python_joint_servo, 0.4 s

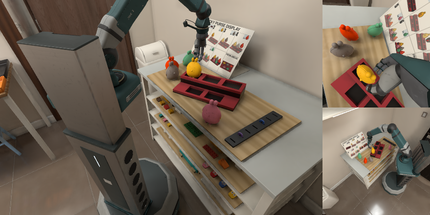R joints 27 41 86 53 -24, 525 -233 974, -60 3 -80, 80 -4 -60, 45, tips 15 17 124, 21 77 125, 4 77 125. Torso joints 681. Base. Camera -439 -507 1440, 67 38 -63, 42 -90 -9
arm.servo_j([0.464, 0.722, 1.500, 0.918, -0.414])
arm.gripper.move(0.045)
arm.move_thumb(0.015, 0.017, 0.124)
arm.move_index(0.021, 0.077, 0.125)
arm.move_middle(0.004, 0.077, 0.125)
torso.move(0.681)
base.move(0.000, 0.000, 0.000)

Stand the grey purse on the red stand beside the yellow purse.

arm.servo_j([0.457, 0.675, 1.490, 0.976, -0.425])
arm.gripper.move(0.039)
arm.move_thumb(0.015, 0.021, 0.124)
arm.move_index(0.021, 0.076, 0.125)
arm.move_middle(0.004, 0.076, 0.125)
